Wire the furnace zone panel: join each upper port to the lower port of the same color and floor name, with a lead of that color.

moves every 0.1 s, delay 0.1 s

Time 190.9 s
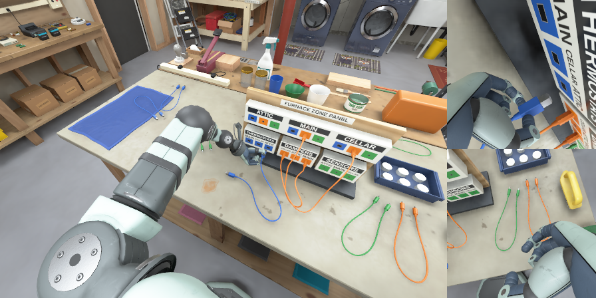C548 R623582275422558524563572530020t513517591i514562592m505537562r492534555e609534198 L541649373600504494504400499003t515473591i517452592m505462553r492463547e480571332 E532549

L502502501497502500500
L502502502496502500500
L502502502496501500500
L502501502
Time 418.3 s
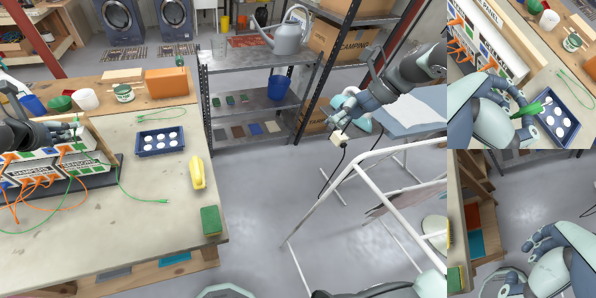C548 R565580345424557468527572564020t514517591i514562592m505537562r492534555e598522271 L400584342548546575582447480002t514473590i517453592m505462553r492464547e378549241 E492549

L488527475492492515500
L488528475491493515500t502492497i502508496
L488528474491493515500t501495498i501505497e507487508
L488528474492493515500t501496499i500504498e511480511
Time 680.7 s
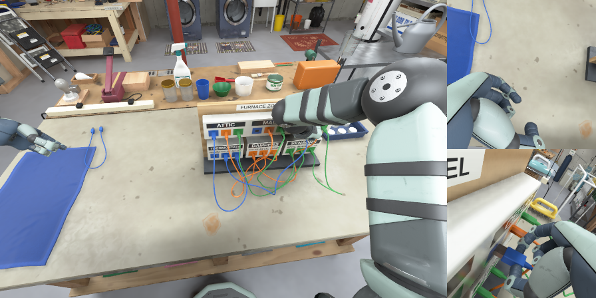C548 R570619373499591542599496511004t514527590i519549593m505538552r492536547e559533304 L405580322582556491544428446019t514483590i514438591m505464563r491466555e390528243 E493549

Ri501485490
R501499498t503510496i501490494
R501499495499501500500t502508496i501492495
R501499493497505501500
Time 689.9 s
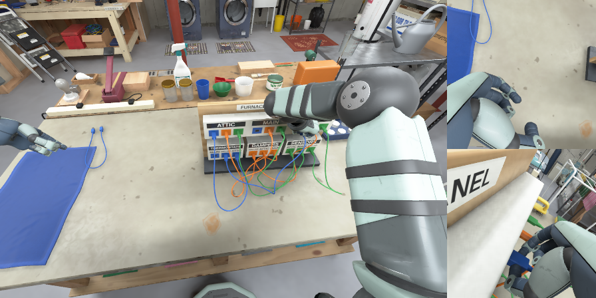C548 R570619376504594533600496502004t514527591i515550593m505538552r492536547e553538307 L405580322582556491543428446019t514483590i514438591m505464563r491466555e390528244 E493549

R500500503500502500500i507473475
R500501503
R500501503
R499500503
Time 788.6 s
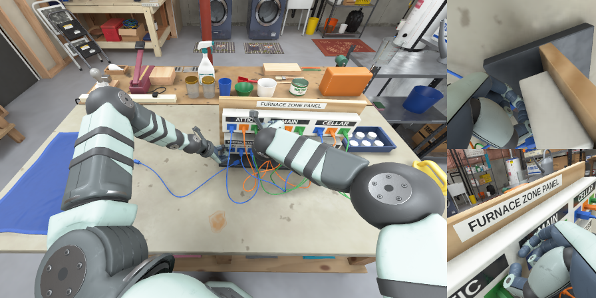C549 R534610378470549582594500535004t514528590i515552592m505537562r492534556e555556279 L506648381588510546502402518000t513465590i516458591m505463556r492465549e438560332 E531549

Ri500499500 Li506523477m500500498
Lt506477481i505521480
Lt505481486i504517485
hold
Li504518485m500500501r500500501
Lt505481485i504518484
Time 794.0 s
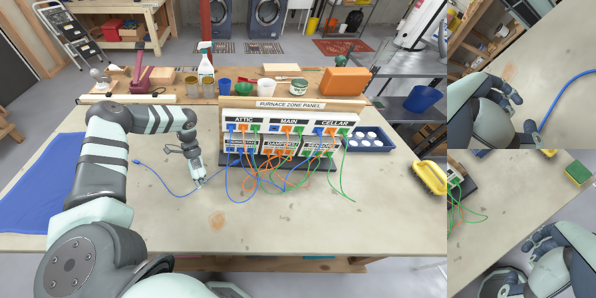C548 R623581277422558523562572531020t514517590i514562592m505537562r492534556e611536201 L472658347500600500457500590014t514480590i515442591m506463562r492466555e433569332 E531549

L500507499500500500500e504507503
hold
hold
hold
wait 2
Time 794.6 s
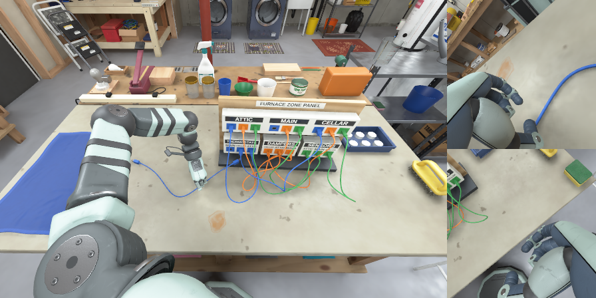C548 R623581278422558523562572531020t514517590i514562592m505537562r492534556e611535201 L473660347500600500457500590014t514480590i515442591m506463562r492466555e434571333 E531549

R498500500
L499499499
hold
hold
L499505497t500499500i499501500
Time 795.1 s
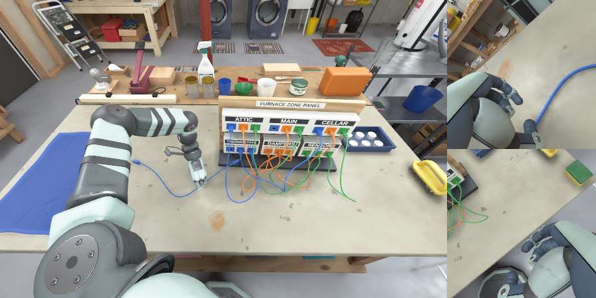C548 R623581278422558523562572531020t514517590i514562592m505537562r492534556e611535201 L472660347500600500457500590014t514480590i515442591m506463562r492466555e434571332 E531549

L500511497t500497500i500503499
L501513497t500499500i500501500
L501511497t500497499i500503499
L500506498t500500501i500500501
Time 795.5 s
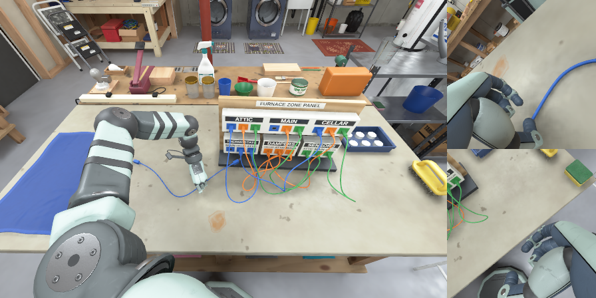C548 R623581278421558523562572531020t514517590i514562592m505537562r492534556e611535201 L473665346500600500457500590012t514478590i514443591m506463562r492466555e434574333 E531549

Lt500501501
hold
Lt500501500i500499500
L499500499
L499502499
L499504499
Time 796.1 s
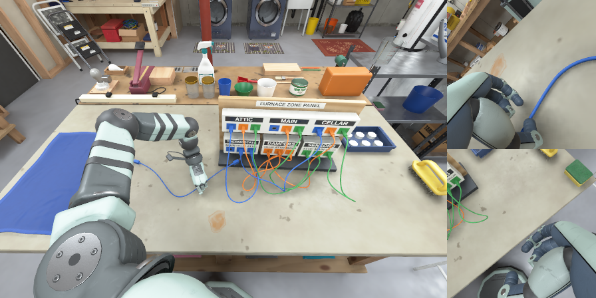C548 R623581278421558523562572531020t514517590i514562592m505537562r492534556e611535201 L473666346500600500457500590012t514478591i514443592m506463562r492466555e435575333 E531549

L500504499
L500504499500499500500
L500504499
L499505499
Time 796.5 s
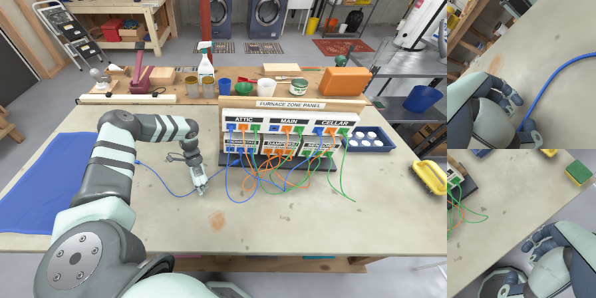C548 R623581278421558523562572531020t514517590i514562592m505537562r492534556e611535201 L473668346500600500457500590012t514478591i514443592m506463562r492466555e435576333 E531549

L499499499
hold
hold
hold
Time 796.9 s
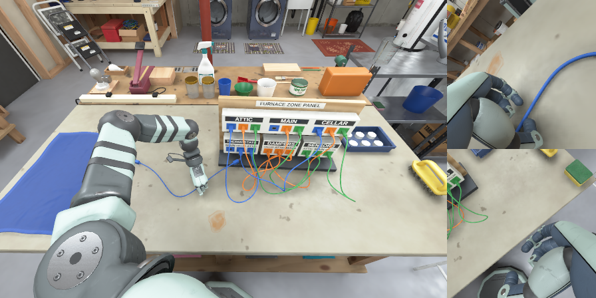C548 R623581278421558523562572531020t514517590i514562592m505537562r492534556e611535201 L473668346500600500456500590013t514478591i514443592m506463562r492466555e435576333 E531549

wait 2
Lt500499500i500501500
Lt500496500i500504500
Lt500495500i500505500
Li500505500
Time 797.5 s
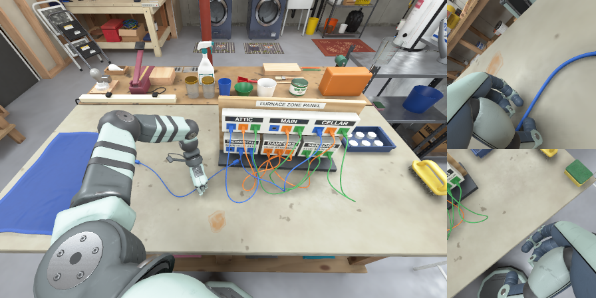C548 R623581278421558523562572531020t514517590i514562592m505537562r492534556e611535201 L473668346500600500456500590009t514476591i514445592m506463562r492466555e435576333 E531549

Li500505500
Li500505500
Lt500498500i500505500
Lt500498500i500505500
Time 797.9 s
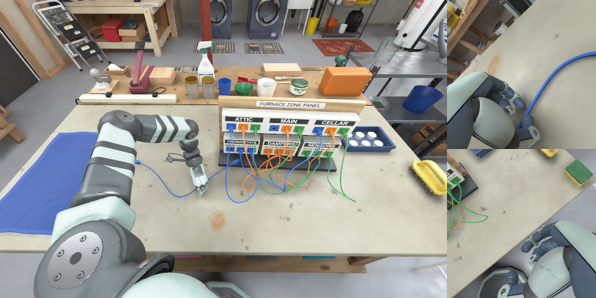C548 R623581278421558523562572531020t514517590i514562592m505537562r492534556e611535201 L473668346500600500456500590003t514473591i515451592m506463562r492466555e435576333 E531549

Lt501497500i501505500
Lt500496500i500505500
Lt500496500
L500500499t500495500i501505499
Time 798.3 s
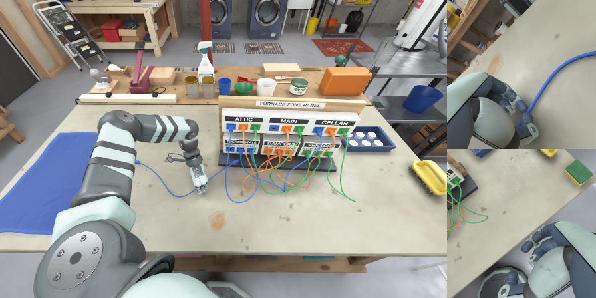C548 R623581278421558523562572531020t514517590i514562592m505537562r492534556e611535201 L473668346500600500456500590000t514470591i516456592m506463562r492466555e435576333 E531549

L500501500t500495499i501505498
Lt500499499i500502499
Lt501496498i501504497m500500499
L499501499t501493496i501506495m500500497r500500498
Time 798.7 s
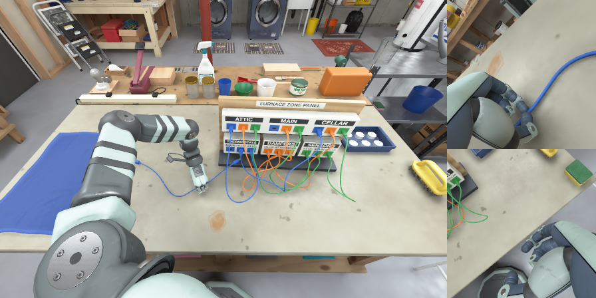C548 R623581278421558523562572531020t514517590i514562592m505537562r492534556e611536201 L473668346500600500456500590000t514469591i516457592m506463562r492466555e435576333 E531549

Lt501492496i501508495
Li502508495m500500497r500500497
Lm500500497
Lr500500498
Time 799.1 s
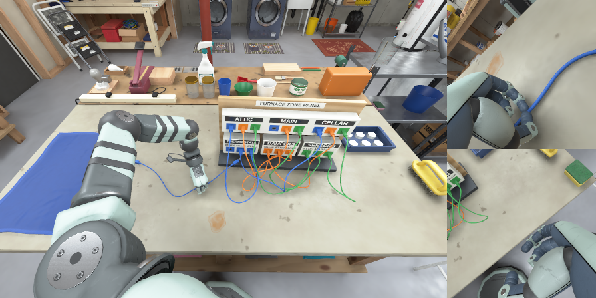C548 R623581278421558523562572531020t514517590i514562592m505537562r492534556e611535201 L473668346500600500456500590000t515469591i516457592m506463559r492466553e435576333 E531549

Lm500500497r500500498
Lr500500498
Lm500500498r500500498
L499501500m500500498r500500498
Lm500500498r500499498
hold
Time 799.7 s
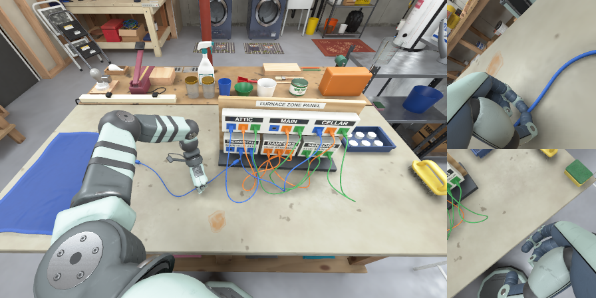C548 R623581278421558523562572531020t514517590i514562592m505537562r492534556e611535201 L473668346500600500456500590000t514469591i516457592m506463554r492466549e435576333 E531549

Lm500499498r500499499
Lr500499499
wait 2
L499499499t501491495i502509494m500500501
L499498499t502486492i503513491
L497496497t503483490i504515488
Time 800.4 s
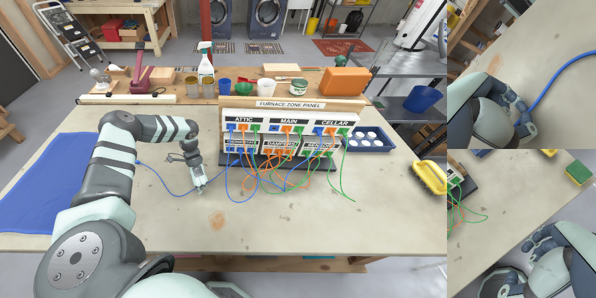C548 R623581278421558523562572531020t514517590i514562592m505537562r492534556e611535201 L473668346500600500456500590000t514469591i516457592m506462552r492464547e435576333 E531549

L493495495
L489495492
L486496489
L483497487
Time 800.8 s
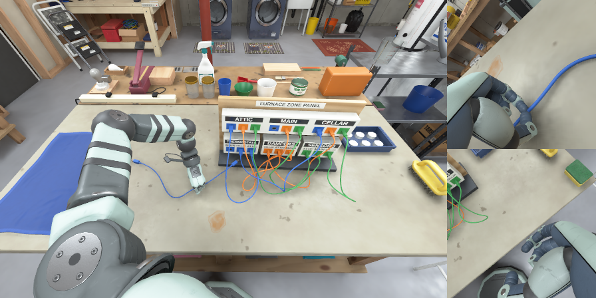C548 R623581278421558523562572531020t514517590i514562592m505537562r492534556e611535201 L470667344500600500456500590000t514468591i516457592m506462553r492464547e431575332 E531549

L481498485m500500499
L481498485
L481498485
L480498483
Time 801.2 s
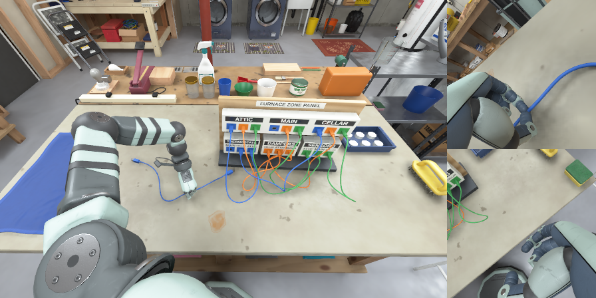C548 R623581278421558523562572531020t514517590i514562592m505537562r492534556e611535201 L463666338500600500456500590000t514468591i516457592m506462552r492464547e423574328 E531549

L479499481
L478499481
L478499480
L479499479
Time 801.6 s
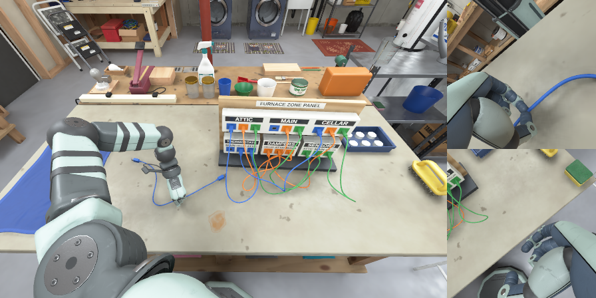C548 R623581278421558523562572531020t514517590i514562592m505537562r492534556e611535201 L454665330500600500456500590000t514468591i516457592m506462552r492464547e413574322 E531549

L478500479
L478499479
L479499479
L481500481
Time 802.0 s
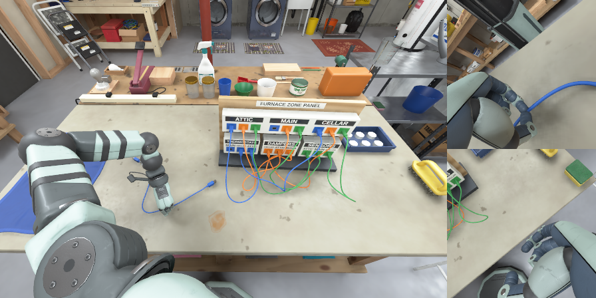C548 R623581278421558523562572531020t514517590i514562592m505537562r492534556e611535201 L444665321500600500456500590000t514468591i516457592m506462552r492464547e403575314 E531549

L484500484
L488499488
L492499493
hold
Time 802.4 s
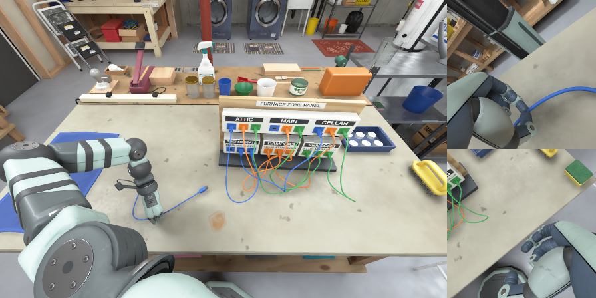C548 R623581278422558523562572531020t514517590i514562592m505537562r492534556e611535202 L438666315500600500456500590000t514468591i516457592m506462552r492464547e397576307 E531549

hold
hold
hold
hold
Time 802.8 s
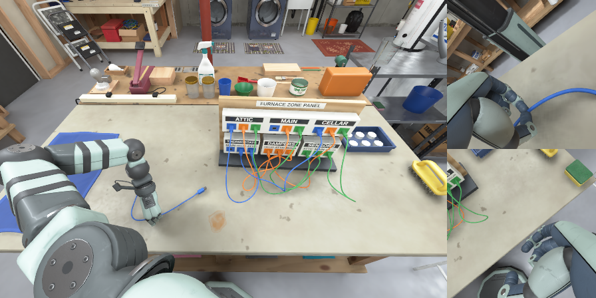C548 R623581278422558523562572531020t514517590i514562592m505537562r492534556e611535202 L437665314500600500456500590000t514468591i516457592m506462552r492464547e396577306 E531549

Lt502490493i502509492m500501503r500500501
Lt501502498i500496498m500502506r500501504
Lt500510501i498486500m499500507r500500506
Lt500512502i498485500m499499506r500502507
Lm500500505r500501504
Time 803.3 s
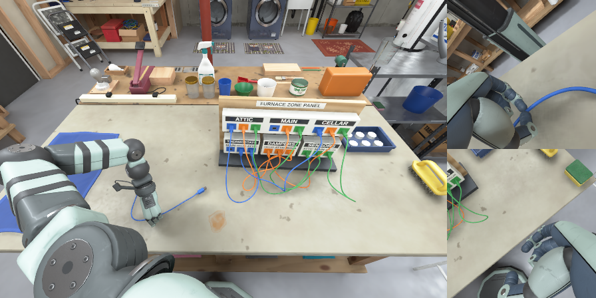C548 R623581278422558523562572531020t514517590i514562592m505537562r492534556e611535202 L437665314500600500456500590000t515471590i516452591m506464558r492465551e396577306 E531549

Lt499504499i499496500m500500502r500501502
Lm500501501r500500501
hold
Lm500500501
hold
L500498498
